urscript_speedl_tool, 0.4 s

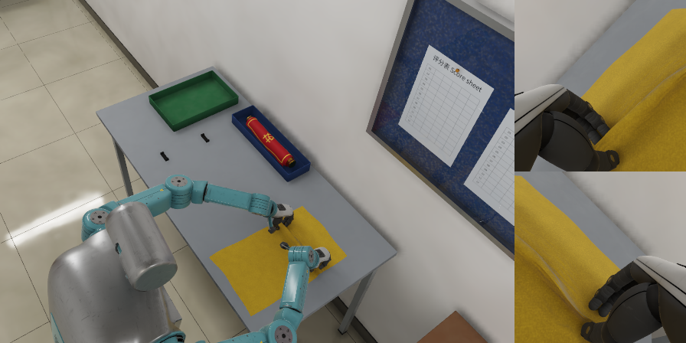R 286 1528 838, 0 100 1, 83 -1 56, 18, tips 15 30 125, 21 62 126, 4 64 125. L 170 1529 1010, 0 100 0, -83 0 -56, 19, tips 15 -30 124, 21 -65 125, 4 -64 125. Base. Camera 2324, 4 77 64, 100 -5 0

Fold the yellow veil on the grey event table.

speedl(in_tool([0.000, -0.013, 0.000, 0.00, 0.00, 0.00]), a=5) # right
rq_move(249) # right
set_thumb([0.000, 0.011, 0.000]) # right
set_index([0.000, -0.020, -0.002]) # right
set_middle([0.000, -0.015, 0.000]) # right
speedl(in_tool([-0.001, 0.012, 0.000, 0.00, 0.00, 0.00]), a=5) # left
rq_move(234) # left
set_thumb([-0.001, -0.011, -0.001]) # left
set_index([0.000, 0.012, 0.000]) # left
set_middle([0.000, 0.010, 0.000]) # left
set_base([0.000, 0.000, 0.000])
